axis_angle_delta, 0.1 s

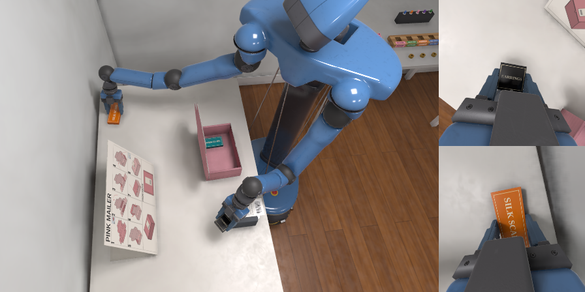R 479 -712 799, 22 17 -96, 61 -80 0, 57. L 611 95 901, 51 -11 -85, -22 -98 -1, 53. Base. Camera 967 260 2180, -42 -27 -87, -62 79 5

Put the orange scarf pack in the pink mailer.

right position: 0.0 0.0 1.5; gripper: 5.2
left position: 0.0 0.0 0.0; rotation: -0.08 0.03 1.00 0.1; gripper: 4.9
base: 0.0 0.0 0.0
